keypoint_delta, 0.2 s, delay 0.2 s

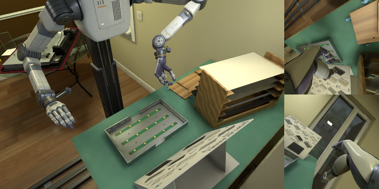R -330 591 472, 56 57 -60, 39 -82 -42, 96, tips 15 -12 123, 21 106 124, 4 106 125, -13 107 122, -28 104 102. L 132 608 763, 59 33 -74, 57 -82 9, 17, tips 15 -31 124, 24 -63 125, 6 -62 125, -10 -40 66, -21 -39 59. Base. Camera 763, -3 68 74, 100 5 0

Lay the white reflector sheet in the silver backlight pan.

R500500500t500500500r500500500l500500500 L583515563474473472497492491t500500500i500500500m500500500r500500500l500500500 B500500500
